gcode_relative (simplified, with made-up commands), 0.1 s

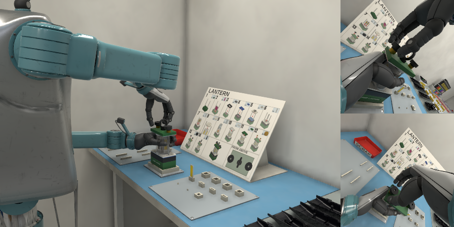R 507 115 169, 0 0 -100, 100 0 0, 41, tips 15 19 124, 24 75 125, 7 75 125. L 502 45 107, 8 -100 0, -100 -8 0, 18, tips 16 -34 124, 24 -74 125, 6 -59 125. Base. Camera -88 -911 455, 52 83 -21, 85 -53 1

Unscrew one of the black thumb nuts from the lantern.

T1 G91 G1 X0.0 Y0.0 Z0.0 A0.0 B0.0 C0.0 S40.9
T2 G91 G1 X0.1 Y0.3 Z-1.5 A0.0 B0.0 C0.0 S0.0
T2 M100 (thumb) 0.8 -4.5 -2.7
T2 M100 (index) -0.1 2.3 -0.9
T2 M100 (middle) -0.1 2.7 -1.5
